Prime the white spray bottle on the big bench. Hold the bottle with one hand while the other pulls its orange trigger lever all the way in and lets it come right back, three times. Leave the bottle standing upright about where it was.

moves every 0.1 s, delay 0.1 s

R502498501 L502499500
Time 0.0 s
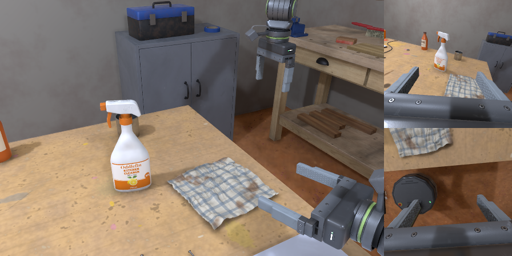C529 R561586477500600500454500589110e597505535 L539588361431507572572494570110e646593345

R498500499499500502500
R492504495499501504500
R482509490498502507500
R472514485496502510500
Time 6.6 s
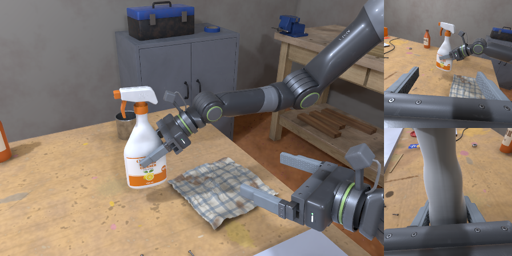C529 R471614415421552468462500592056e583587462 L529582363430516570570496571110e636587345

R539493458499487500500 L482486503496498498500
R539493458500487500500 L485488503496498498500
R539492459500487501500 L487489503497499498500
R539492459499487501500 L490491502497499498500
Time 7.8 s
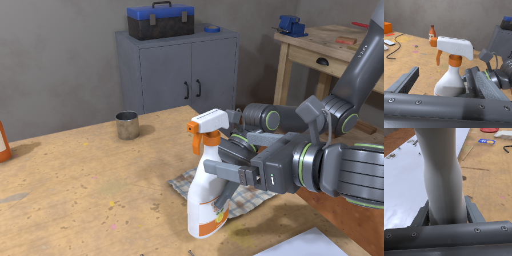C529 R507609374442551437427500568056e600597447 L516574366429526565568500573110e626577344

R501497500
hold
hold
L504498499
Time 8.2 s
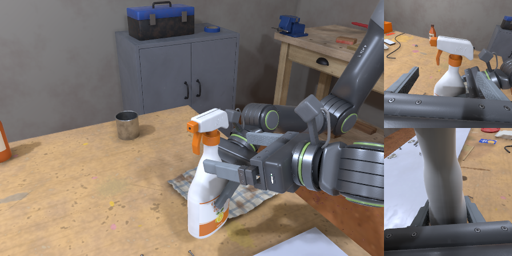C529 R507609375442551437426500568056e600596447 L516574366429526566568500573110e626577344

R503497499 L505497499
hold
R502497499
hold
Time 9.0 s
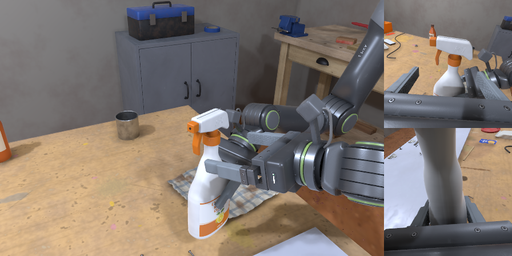C529 R507609374442551437426500568056e600596447 L516575367429526566568500573110e625577345

L483506518
L483506517
L485505515
L489503512
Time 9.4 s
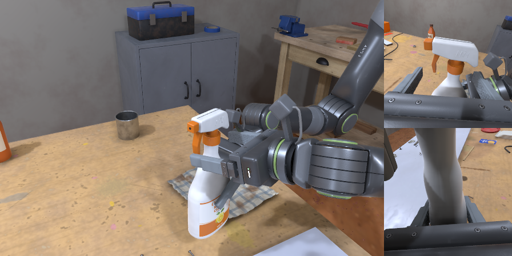C529 R507609374442551437427500568056e600596447 L508578375429526566568500573082e619570348

L493501508
L498500504
hold
hold
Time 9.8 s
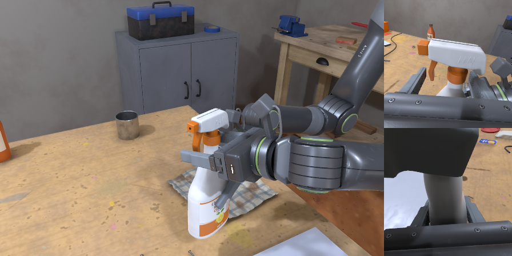C529 R507609374442551437426500568056e600596447 L504579378429526566568500573082e617568349

hold
hold
L502498500
L502497501
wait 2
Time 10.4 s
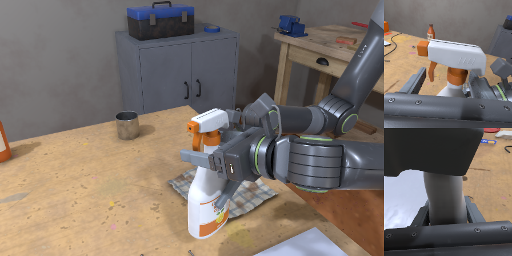C529 R507609374442551437426500568056e600596447 L504579378429526566568500573082e617568349

hold
L503499500500500501462
hold
L503498500500500500500
hold
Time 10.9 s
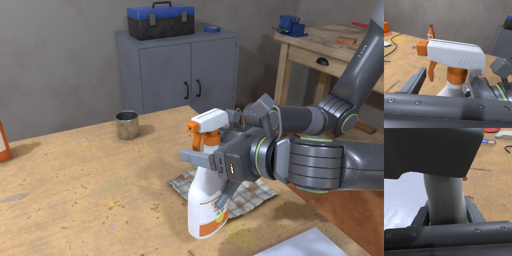C529 R507609374442551437426500568056e600596447 L504579378429526566568500573082e617568349

hold
hold
hold
hold
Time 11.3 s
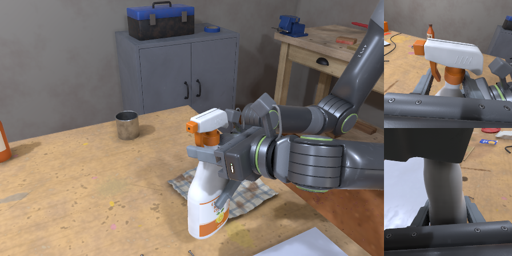C529 R507609374442551436426501568056e600596447 L505579379430526566568499573051e617568349

hold
L502498498498499501492
hold
L501498498
hold
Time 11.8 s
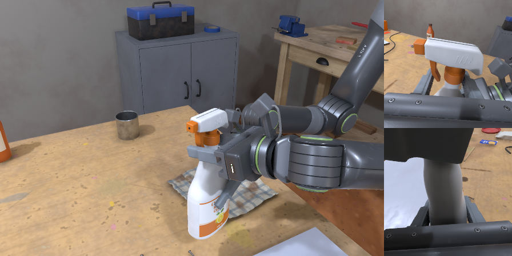C529 R507609374442551436426501568056e600596447 L505579379430526566568498573051e617568349

hold
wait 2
L502498497498499502522
hold
L501498498
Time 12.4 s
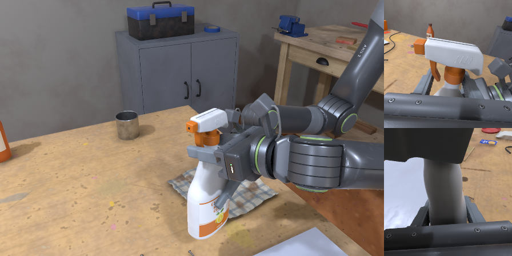C529 R507609374442551436426501567056e600596447 L505579379430526566568498573051e617568349

hold
hold
L503498500499500501500
hold
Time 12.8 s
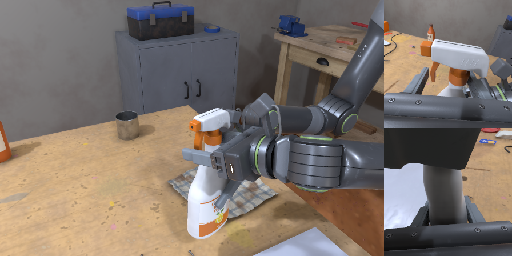C529 R507609374442551437427500568056e600596447 L504579378429526565568500574073e617568349

hold
L503499500500500500471
hold
hold
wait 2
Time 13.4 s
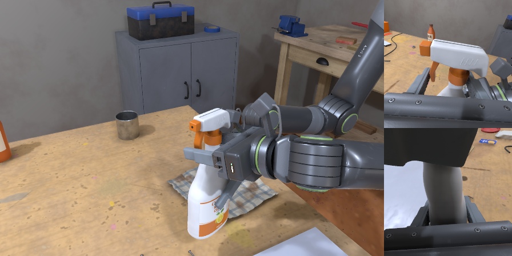C529 R507609374442551437426501568056e600596447 L504579378429526566568499573054e617568349

hold
hold
hold
L502497498499500502522
hold
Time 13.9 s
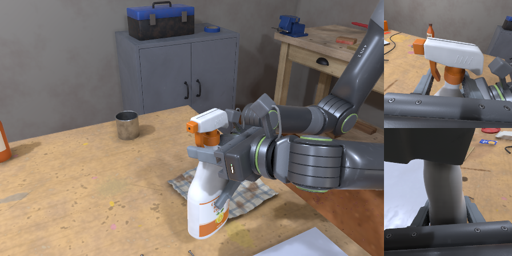C529 R507609374442551437426500568056e600596446 L505579379430526566568498573051e617568349

hold
L501497498498499501500
hold
hold
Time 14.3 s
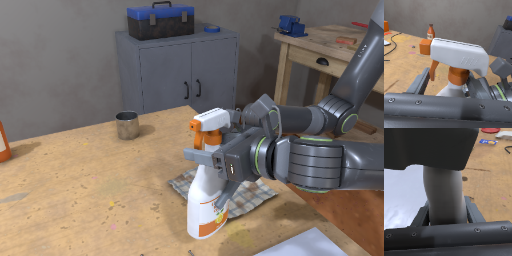C529 R507609374442551437426500568056e600596447 L504579378429526565568500574073e617568349

hold
hold
L503499499500500500471
hold
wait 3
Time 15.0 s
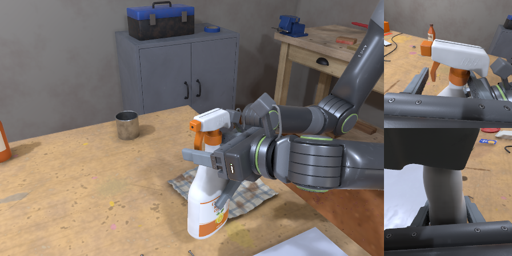C529 R507609374442551437426500568056e600596447 L504579378429526565568500574063e617568349

hold
L502498499499500501500
hold
L502497498498500502492
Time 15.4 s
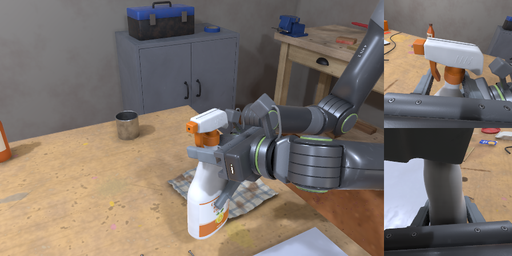C529 R507609374442551436427501568056e600596447 L505579378430526566568498573051e617568349

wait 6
L502497498498500502522
hold
R503499502501500500500
L502497499
R502497500
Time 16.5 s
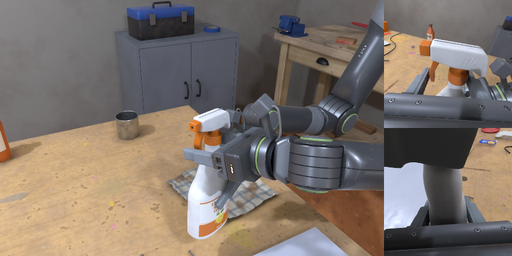C529 R507609374442551437427500568056e600597447 L504579378429526566568500573072e617568349

hold
hold
hold
L508497496
R501498501 L514494490
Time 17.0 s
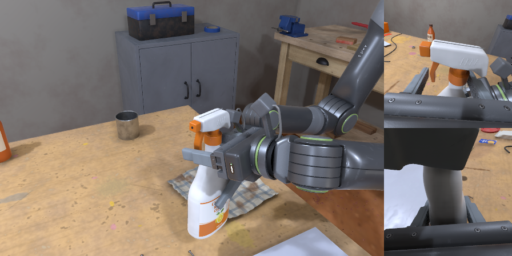C529 R507609374442551437427500568056e600597447 L505578377429526566568500573072e618569349

R496498506500502500500 L521492483
R489499513500505500500 L526490479500500500537
R480500522500507500500 L528490478
R473502531500509500500 L526490480
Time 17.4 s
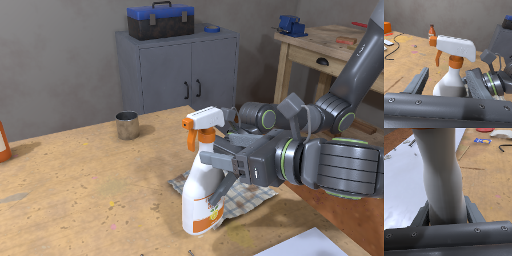C529 R502610380438552441431501572056e598596450 L515575369429526565568501573072e625576346

R467502537500512500500 L520492484
R464503540501513500500 L514495490
R463502541501513501500 L508497495
R463502541500513500500 L504498498
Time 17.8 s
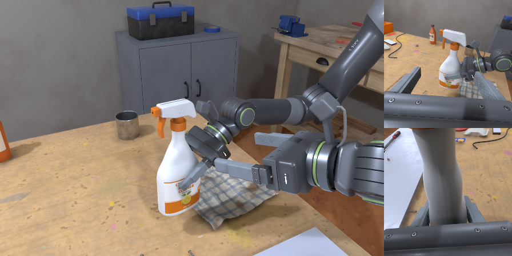C529 R486612397429552453446500584056e590592458 L520573363429526565568501573109e628580343

R464502541500513500500
R464501540501513500500
R464502541501513500500
R465502540501513500500
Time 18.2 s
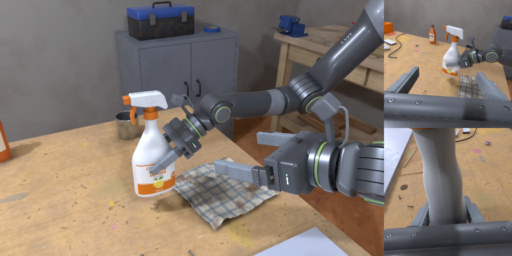C529 R469614416421553468463501593056e580585462 L520573363429526566568500573109e628580343

R470506536501511500500
R475510530500509500500
R482514522500507501500
R489515514
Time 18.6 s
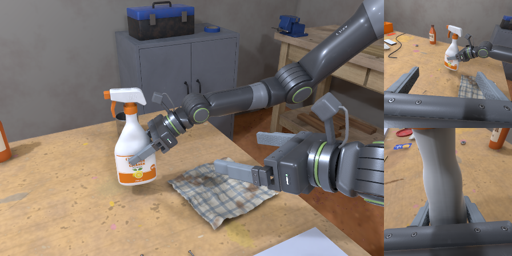C529 R457620430418553480476501597056e572578461 L520573363429526566568500573109e628580343

R496514508501501500500
R499512504
R500510502
R501507502
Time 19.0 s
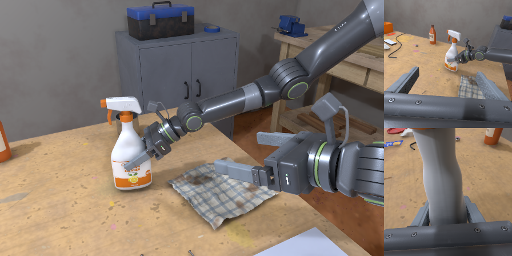C529 R454627432418553481477500597056e568574458 L520573363429526566568500573109e628580343

R503502501500501500500
hold
hold
hold
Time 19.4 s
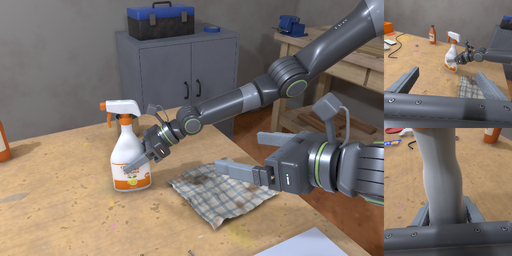C529 R454628433417553481478500598056e567573457 L520573363429526566568501573109e628580343

hold
hold
hold
L501500499
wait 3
R504499500500500500518
hold
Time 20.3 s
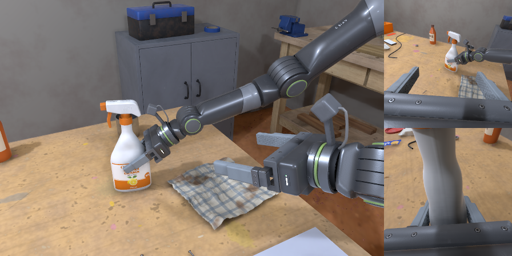C529 R454628433417553481478500598056e567572456 L520573363429526566568501573109e628580343

L502499500
hold
R503499499
hold
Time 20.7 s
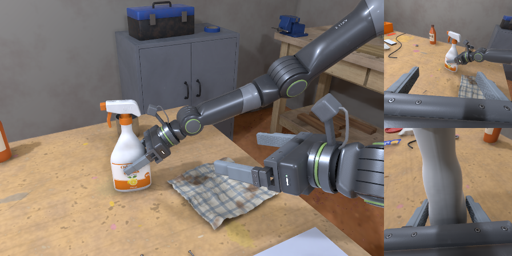C529 R454629433417553481478500598074e567572456 L520573363429526566568500573109e628580343

R506495500500500500536
R512493502
R519491504500499502500
R527488506
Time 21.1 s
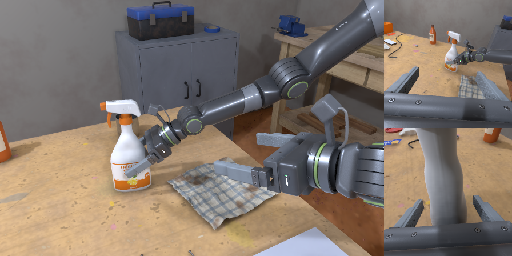C529 R457628433417553481478500598109e573578461 L520573363429526566568500573109e628580343

R533486508500500502500
R537483508
R536482507
R532483507
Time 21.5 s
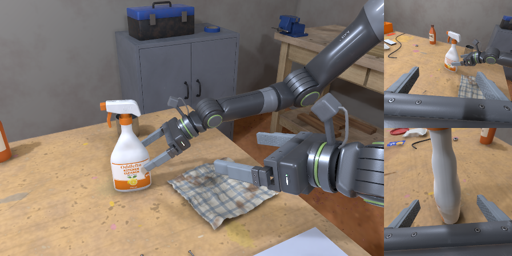C529 R471622437416551481478500598110e588588474 L520573363429526566568500573109e628580343

R525487505
R517491503
R510495501
hold
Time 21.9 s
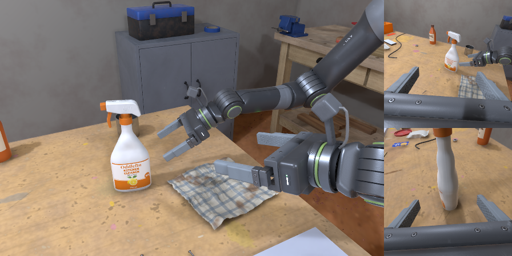C529 R481617439416551481478500598110e594591479 L520573363429526566568500573109e628580343

R502498500
hold
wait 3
R500499500
hold
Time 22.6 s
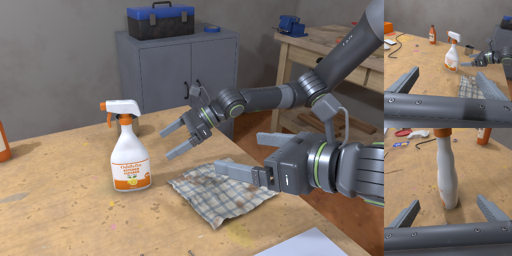C529 R481617439416551481478500597110e594591480 L520573363429526566568501573109e628580343

R501499500
hold
hold
hold
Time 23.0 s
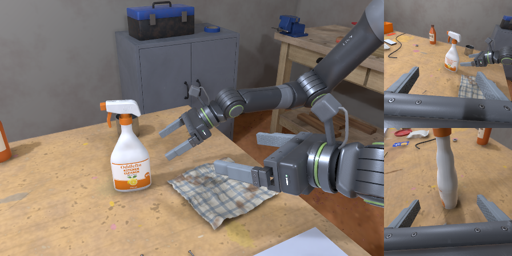C529 R481617439416551481478500597110e594591480 L520573363429526566568500573109e628580343

hold
hold
hold
hold
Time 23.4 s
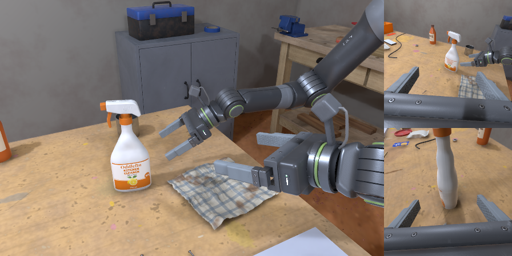C529 R481617439416551481478500597110e594591480 L520573363429526566568500573109e628580343

done
